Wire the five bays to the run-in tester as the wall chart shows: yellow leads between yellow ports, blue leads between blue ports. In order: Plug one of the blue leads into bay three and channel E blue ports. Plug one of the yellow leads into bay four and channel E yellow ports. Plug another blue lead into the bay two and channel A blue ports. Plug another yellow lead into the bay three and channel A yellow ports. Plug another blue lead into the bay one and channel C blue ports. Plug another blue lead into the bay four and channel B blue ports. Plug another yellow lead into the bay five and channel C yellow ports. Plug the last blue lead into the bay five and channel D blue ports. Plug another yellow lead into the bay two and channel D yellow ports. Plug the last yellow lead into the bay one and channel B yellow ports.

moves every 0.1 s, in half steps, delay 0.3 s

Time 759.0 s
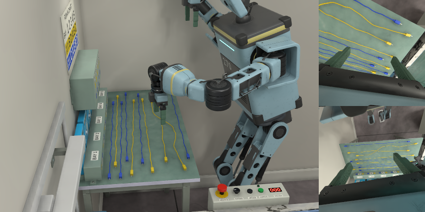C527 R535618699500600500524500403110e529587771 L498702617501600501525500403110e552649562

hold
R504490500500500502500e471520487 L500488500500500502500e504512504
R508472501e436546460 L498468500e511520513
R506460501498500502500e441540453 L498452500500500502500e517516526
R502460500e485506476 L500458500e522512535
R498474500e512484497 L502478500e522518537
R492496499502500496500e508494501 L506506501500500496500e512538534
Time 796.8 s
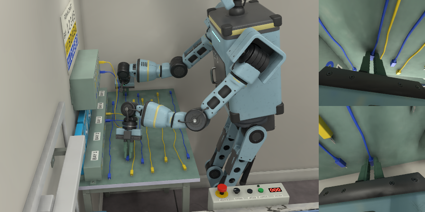C527 R445743768497589546400501492011e523691741 L461743599494589456599501487011e537694598

R502466468498492504500 L497482484500502502500
R504456462496486506500e520518501 L497474478500504502500
R510466467494476508500e537528514 L499472478500510502500
R513474477491466514500 L501472484502516504500
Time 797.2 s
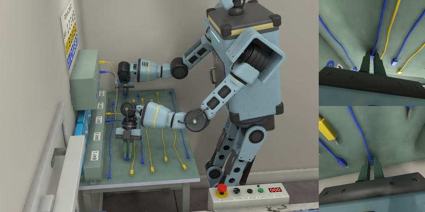C527 R444739764493589545401498489011e525693740 L460741597492589456599501486011e538694597

R517484485489458519500 L506472494502522508500
R520488491487454521500 L508474500502528510500
R520492491487450521500 L510476506502534508500
R518492491489450521500 L512476507502536508500e534510456
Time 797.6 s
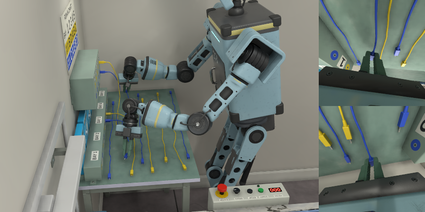C527 R447733758474590536407487465011e536701745 L461735594484589458596505474011e541696590

R517492487489452521500 L512478509502534510500e534508454
R521488475489454519500 L510478508502534510500
R527486445493462514500 L510478508502536510500
R530486412496470508500 L510476508500536510500
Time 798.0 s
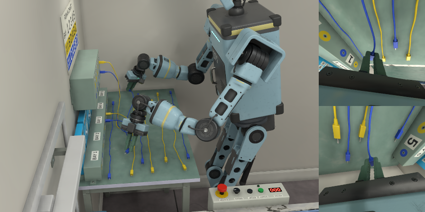C527 R451731755451586513430470436011e552706754 L463729596467588466586513450011e549699581

R533488388498476504500 L512478505500534510500
R532486380498482502500e514512467 L510476508500534510500
R532484378498484504500 L510470510500532508500
R534484378498482506500 L511462513500530506500
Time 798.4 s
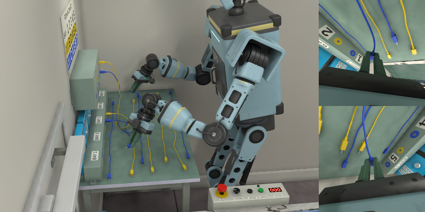C527 R458728737443582497450463422011e560709753 L466724597453585478568519429011e556699573

R534486378498482508500 L509450518500524504500
R532484378498482510500 L505436522498520504500
R530484376497482512500 L503428526498518502500
R524486377495480514500 L503426528500516500500e464478496
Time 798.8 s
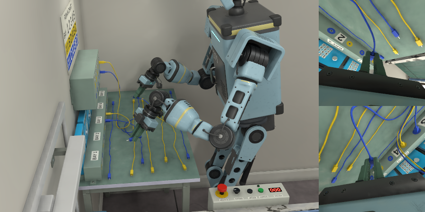C527 R465724710441580488462460417011e563711744 L468715600444582489549523416011e559697566

R514488375493478516500 L503424528500514498500
R506490372491474516500e494500462 L499426528500516498500
R499488366487468515500e480496469 L485432531502516498500
R497490366485464511500 L474438533502516498500
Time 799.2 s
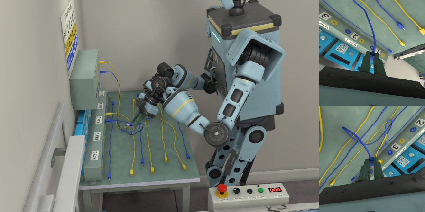C527 R470721683435573476480454414011e565713733 L469699606443582496538522410011e552693565

R494492370486460505500 L460446536502518496500
R486492377488458501500 L450452536502518496500
R459502400494464494500 L446462537504516496500
R430514429499476488500 L448470535504516496500
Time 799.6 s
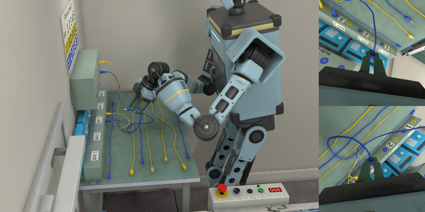C527 R470719653439564453506445417011e558711725 L464685613444583504526522406011e540686570

R422528454503488486500 L447480531504514496500
R425542472507496486500 L449490529504512496500
R433556481509504488500 L455496524504512496500
R441558487509506488500 L461498520502510496500
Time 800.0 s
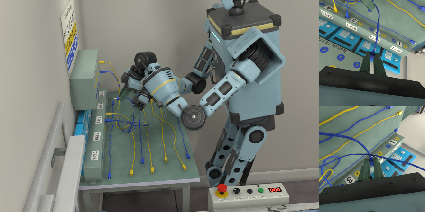C527 R457722636454567442518443420011e540703716 L452678621448585512516524404011e529678577

R458548492508506490500 L473500513502508498500
R472532497506504494500 L482500509
R486516501 L492498504
R496504500
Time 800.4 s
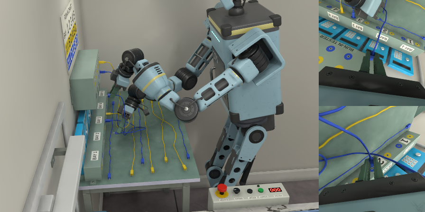C527 R445734633459575448511447416011e529693707 L444678625452586518509525404011e524674582

R500502502500502500500
R500502502
hold
hold
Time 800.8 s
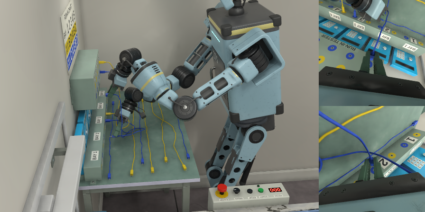C527 R443736633459576449509448415011e528691706 L443677626452586518509526404011e523673582

R492500500 L490502498
R482500501 L480502497500502500500
R480500499 L476502499
R482500499 L476500499500500500500
R484500497 L480500497
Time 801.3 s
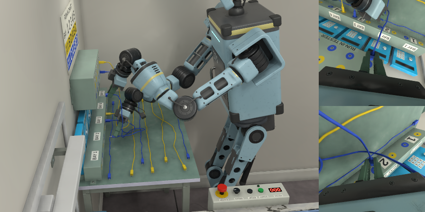C527 R442736633458576449509448415011e527689705 L441678626452586518509525404011e522672583

R484500497 L482500497
R486500499 L484500499
R488500501 L488498499
L490502500
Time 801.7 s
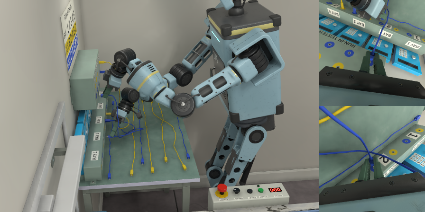C527 R438736633459576449509448415011e523685703 L436678625453586519508525404011e521670584

R496502500
hold
hold
R490502498 L488502499
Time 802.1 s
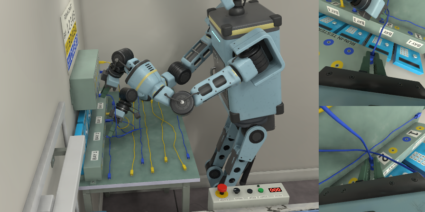C527 R436736632459576449509448415011e522684702 L435677625453586518509525404011e520669585

R484502499 L482502499
R478502497 L480502499
R480502497 L478504499
R482502497 L478504499
hold
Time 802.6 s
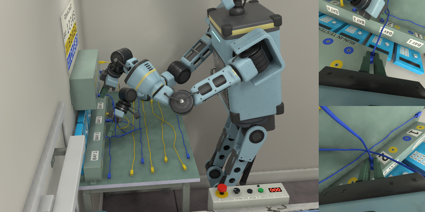C527 R435736632459576449509448415011e520681701 L434677625453586519509525404011e519668586

R488502499
hold
hold
R496502498 L494504500
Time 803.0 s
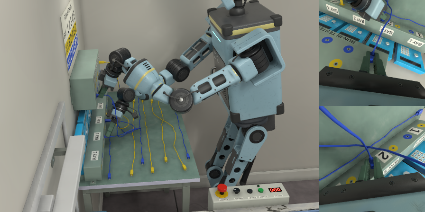C527 R434736632459576450509448415011e519679700 L432677625453586518509525404011e519667586

R500502500 L500504500
R502502500 L502502500
hold
hold
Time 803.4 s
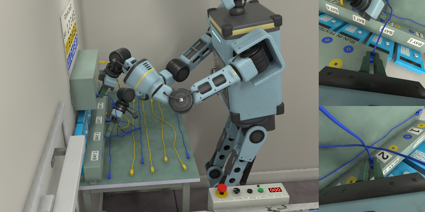C527 R434736632459576450509448415011e520681701 L432677625453586518509525404011e519668586

hold
hold
R500502500500500500515 L502502502500500498515
hold
L500500500
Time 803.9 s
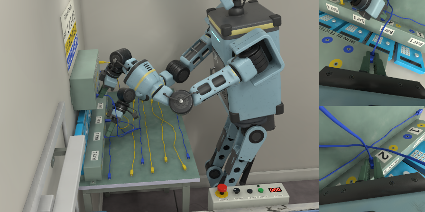C527 R434736632458575449509448415011e520681701 L432678625452586519508526404011e519668585

hold
R504494502 L502496498
R514488509 L510492498500500502500
R527476513500504502500 L520486497500498504500
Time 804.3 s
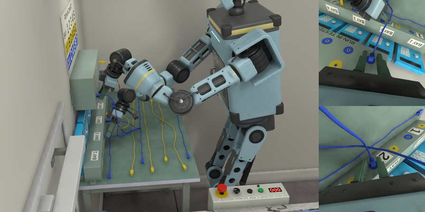C527 R434736632458575449509448415026e520681701 L433678625453586519509525404026e519668586

R539462512500510506500 L532484492502494504500
R548454508502514510500 L537484488504490506500
R558448507503520512500e555552519 L547490480504484510500
R570440507501528516500e567552511 L561498471507476514500
